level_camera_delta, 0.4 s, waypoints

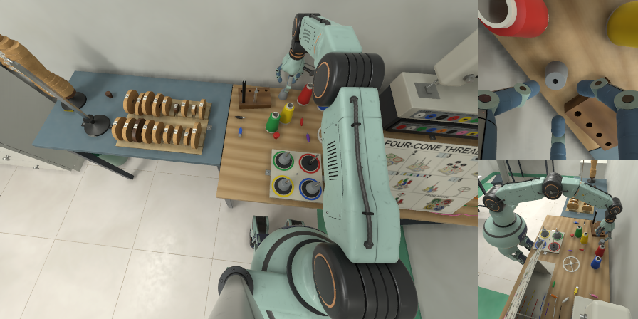R 217 643 625, 0 100 4, -93 2 -37, 50, tips 0 -33 147, 29 17 147, -29 17 147. Base. Camera 740, 0 93 36, 100 0 0

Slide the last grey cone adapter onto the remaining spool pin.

R503547506501500500501t500500500i500501500m500500500 B500500500
